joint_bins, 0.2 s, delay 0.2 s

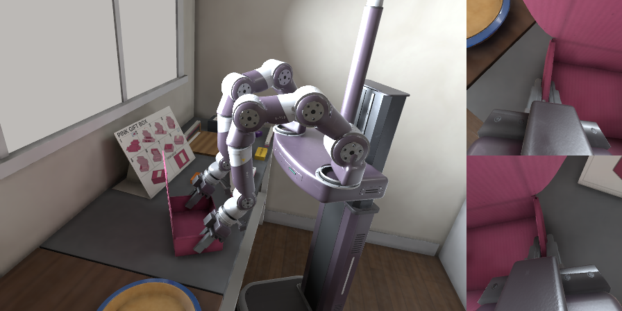R joints -17 39 52 89 15 -38 -1, 473 -103 838, 61 1 -79, 4 -100 1, 13. L joints -15 50 40 100 15 -49 2, 466 126 831, 64 4 -76, 3 -100 -2, 14. Torso joints 781. Base. Camera 570 876 1529, -23 -87 -44, -97 23 7

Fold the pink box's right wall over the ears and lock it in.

127 132 130 125 128 122 128 28 128 128 128 128 128 128 128 30 128 128 128 128
